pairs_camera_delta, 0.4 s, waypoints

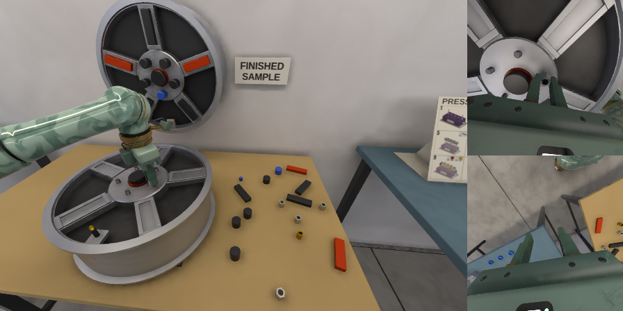R 494 192 153, 0 82 57, -93 -21 30, 50. L -233 67 507, 0 82 57, 69 41 -60, 18. Base. Head 21 34. Camera 527, 0 -83 -56

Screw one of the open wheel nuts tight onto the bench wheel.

R: position x=+1 y=+0 z=+0 rotation rx=-0.5 ry=+0.0 rz=+0.0 | L: position x=+0 y=+0 z=+0 rotation rx=-0.1 ry=+32.2 rz=+22.5 grip=+10 | base forward=+0 left=+0 turn_left=+0.0 | head pan=+0.1 tilt=+0.1
